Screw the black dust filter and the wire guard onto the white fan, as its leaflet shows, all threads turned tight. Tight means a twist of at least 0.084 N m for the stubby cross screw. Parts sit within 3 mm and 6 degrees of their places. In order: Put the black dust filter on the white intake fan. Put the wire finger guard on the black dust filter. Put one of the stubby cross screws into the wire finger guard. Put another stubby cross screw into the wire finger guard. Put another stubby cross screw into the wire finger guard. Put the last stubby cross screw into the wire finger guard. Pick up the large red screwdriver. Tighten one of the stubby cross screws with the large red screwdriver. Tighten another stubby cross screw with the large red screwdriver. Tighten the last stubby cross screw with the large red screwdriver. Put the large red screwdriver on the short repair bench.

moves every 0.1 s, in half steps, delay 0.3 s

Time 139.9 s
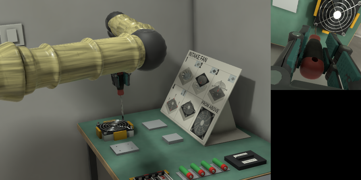C516 R481607653500600501404501471031e505554535

R494502500499590501500e497504503
R496502504497590503500e494508505
R496502504497592503500e492512509
R494502502499592501500
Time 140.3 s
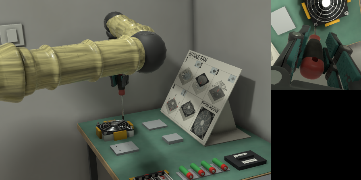C516 R480607653501600501408500538031e504555535

R497502500500592503500e499510501
R499502501500592503500
R498502504499592501500e496508504
R498502504499592501500e494512508
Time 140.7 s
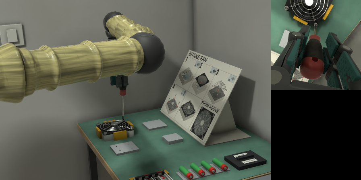C516 R479607654501600500453500588031e503556537

R498502504499592501500e494512508
R498502504499586501500
R500502503498552501500e495508504
hold
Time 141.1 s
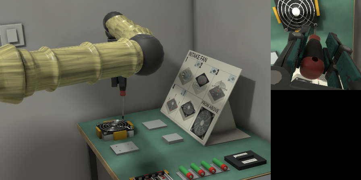C516 R479607655500600501511499599031e503558537

hold
R497502497500500500500
hold
hold
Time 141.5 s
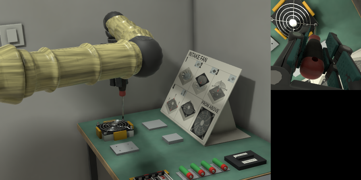C516 R479607655500600500557500582031e502559538

R500494500499482501500
R499490499499462501500
R499490499499438501500e500492500
R500494497500418500500e501496499
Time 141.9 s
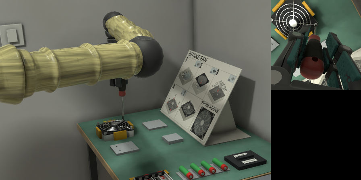C516 R479607655501600501557499582031e502559538

R502498496500408500500e503494497
R502498496500406500500e503492497
R502498496500406500500e503496495
R500498494501406499500
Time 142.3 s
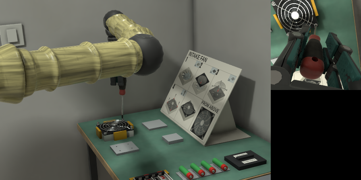C516 R478606655500600500526500597031e503558537

R500498494501406499500e504494496
R503498497500406500500
R504500499500406500500e502496499
R504498499502406499500e503498497
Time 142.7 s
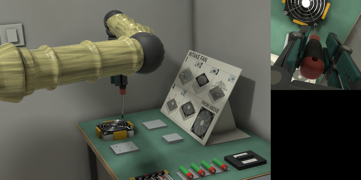C516 R479606654500600500449500586031e504556536

R503500497501406499500e503498497
R506498500500406500500e500496500
R504500502500406500500
R503500503500406500500e499496501
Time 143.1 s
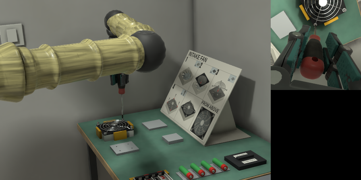C516 R480606653500600500405500532031e504555536

R501498501501406499500
R501498501501406499500e500498500
R503498503501406499500
R502498506500406500500e497498503
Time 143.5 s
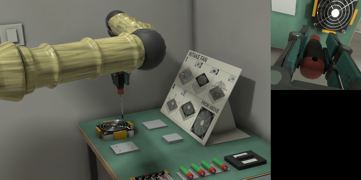C516 R481606653500600500404500472031e504554536

R502498506500406500500e497498503
R500502506500404500500e495498507
R500498503501406499500e498496504
R497498503501406499500e499500501
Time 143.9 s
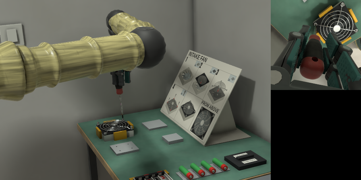C516 R481606654500600500453500412031e504553536

R496500501501408499500
R498500504500406500500e497496503
R498500504500406500500e497498505
R496500504500412500500e497500503
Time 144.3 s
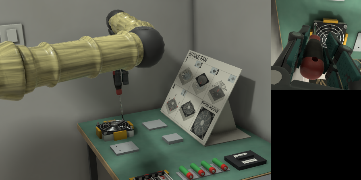C516 R481606655500600500522500402031e503553537

R497498503500438500500
R499498501500466500500
R496512498500486500500
R500512500500502500500
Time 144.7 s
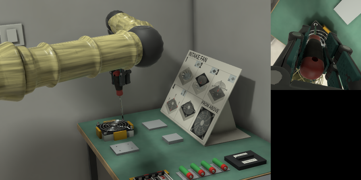C516 R481607656500600500579500438031e503552538

R501508499500538500500e502510496
R500504497500572500500e501514499
R502504496500590500500
R503504497499594501500e502506496
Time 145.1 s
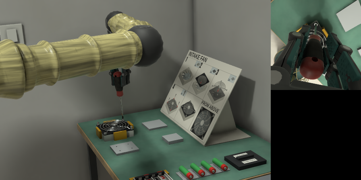C516 R481608656500600500587500450031e502552538

R503504497499594501500
R502504496499594501500e501506499
R500502494500592500500e503510497
R499502493500592500500
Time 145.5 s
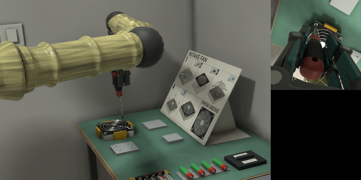C516 R481608655500600501544500410031e503553537

R500502494499592501500e501504499
R499502496498592501500e500508500
R496502495497594500500e498506501
R498502494498592501500
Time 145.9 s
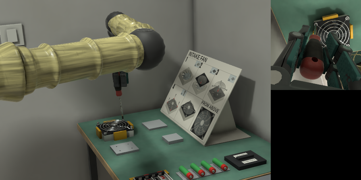C516 R481608655500600501477501403031e504554536

R497502497497592503500e498504501
R497502497497592503500e497512503
R494502500496590501500
R496502498497590503500e497508503
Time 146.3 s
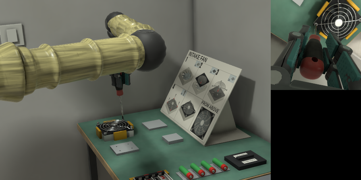C516 R481608654501600502420502440031e505554535

R493502498498592501500
R493502498499592501500e497510503
R494502502497592503500
R496502501498592504500e497512503
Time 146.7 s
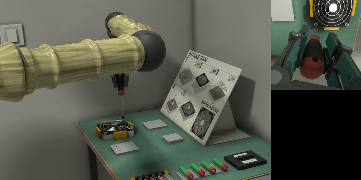C516 R480608653500600501400500505031e504556536

R496502501500592503500
R499502501500592503500e497512505
R497502503500590503500e495512507
R496502504499592501500e496508504
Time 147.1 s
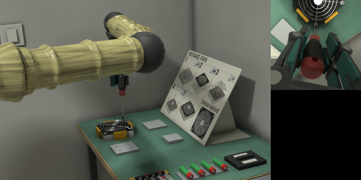C516 R479608654501600500426500567031e504557536

R497502505499592501500e494510505
R500502503500590503500
R501502504500590503500e497508503
R503502503500584503500e497512503
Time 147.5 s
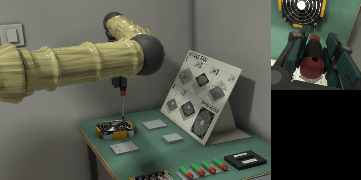C516 R479608654501600500485500599031e503558537

R499502501500554500500
R497502500500520500500
hold
hold
